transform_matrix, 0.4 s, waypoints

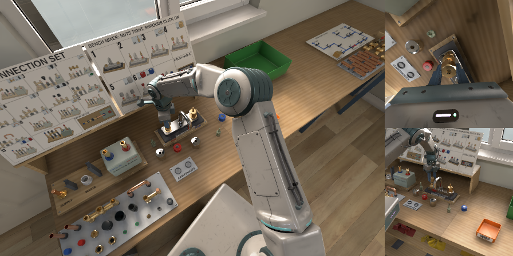R 242 590 114, -1 0 -100, 64 77 0, 33. Base. Head 41 58. Camera -25 196 798, 40 35 -85, 66 -75 0
matrix: -0.765 0.644 -0.007 0.242 0.644 0.765 0.005 0.590 0.009 -0.001 -1.000 0.114; gripper: 0.033
base: 0.000 0.000 0.000
head: 0.718 1.012

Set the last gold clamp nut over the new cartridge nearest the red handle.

matrix: -0.765 0.644 -0.008 0.243 0.644 0.765 0.005 0.590 0.009 -0.001 -1.000 0.104; gripper: 0.023
head: 0.716 1.011
